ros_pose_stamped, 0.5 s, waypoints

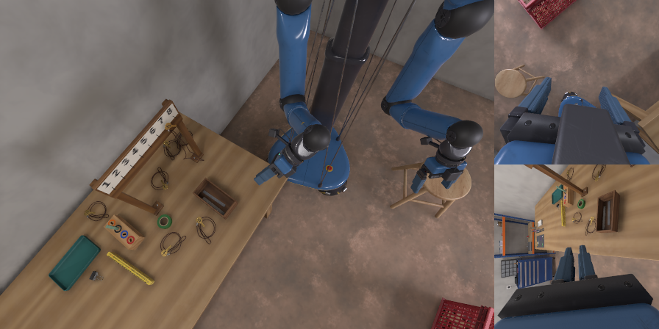R 551 -186 337, 52 -60 -60, -73 4 -68, 13. L 394 362 256, 35 16 -92, 42 -91 0, 94. Base. Camera 788 -95 1102, -33 -18 -93, -30 95 -8
right_pose: {position: {x: 0.5509, y: -0.1864, z: 0.3369}, orientation: {x: -0.532, y: 0.721, z: -0.444, w: 0.036}}
right_gripper: {position: 0.0133}
left_pose: {position: {x: 0.3939, y: 0.3619, z: 0.2562}, orientation: {x: -0.957, y: -0.211, z: -0.193, w: 0.043}}
left_gripper: {position: 0.0940}
base: {forward: 0.0000, left: 0.0000, turn_left: 0.000}

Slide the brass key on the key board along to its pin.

right_pose: {position: {x: 0.5235, y: -0.2748, z: 0.3570}, orientation: {x: -0.596, y: 0.613, z: -0.480, w: -0.197}}
left_pose: {position: {x: 0.3942, y: 0.3621, z: 0.2562}, orientation: {x: -0.957, y: -0.211, z: -0.193, w: 0.043}}
